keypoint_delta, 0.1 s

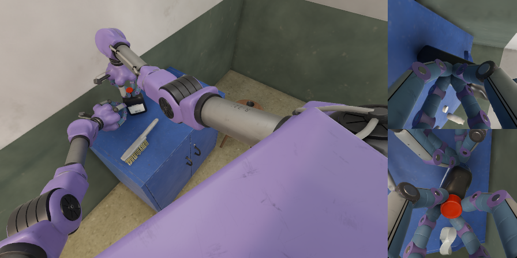R -310 646 671, -6 99 11, -2 -11 99, 23, tips 0 -22 177, 16 14 173, -16 21 176, -22 -13 176. L -366 733 642, 24 44 86, -60 -63 49, 4, tips 0 11 178, 12 1 180, 3 -12 180, -9 -2 178. Camera 839, 0 82 57, 100 0 0

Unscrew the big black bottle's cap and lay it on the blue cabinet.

R500501499499498513499501483t500521487i477484486m518468480r532515479 L501498502502503498497497503t500501500i498501499m501502499r498502501
